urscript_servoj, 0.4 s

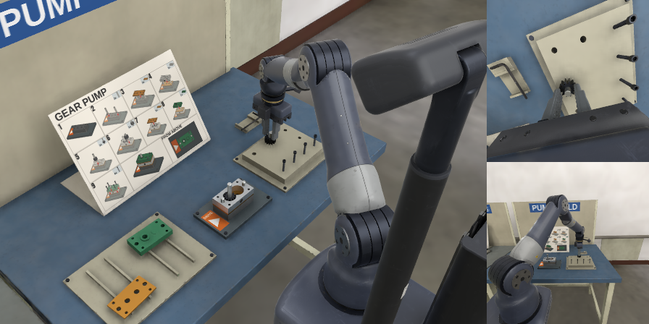R joints 30 56 62 0 62 -119, 551 -281 63, 0 0 -100, -100 2 0, 26. Torso joints 535. Base. Camera -222 700 1081, 49 -55 -67, -74 -68 2
servoj([0.5217, 0.9691, 1.0905, 0.0023, 1.0856, -2.0726])
rq_move(194)
set_torso([0.535])
set_base([0.000, 0.000, 0.0000])

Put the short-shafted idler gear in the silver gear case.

servoj([0.5221, 0.9711, 1.0862, 0.0020, 1.0893, -2.0728])
rq_move(255)
set_base([0.000, 0.000, -0.0002])
